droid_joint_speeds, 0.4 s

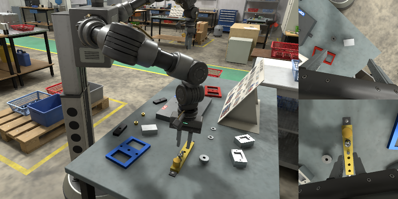R joints 103 67 -125 92 -67 4 43, 455 -547 924, 0 0 -100, -95 31 0, 26. L joints 122 25 -125 86 -72 30 146, 585 271 1125, 0 0 -100, 0 100 0, 110. Torso joints 790. Base. Camera 309 -1200 1422, 2 90 -44, 100 0 3

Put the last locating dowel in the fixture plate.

[-0.05, -0.01, 0.00, -0.02, 0.04, -0.01, 0.00, 0.77, 0.00, 0.00, 0.00, -0.01, 0.00, 0.00, 0.00, 0.00, 0.000, 0.000, 0.000, 0.000]
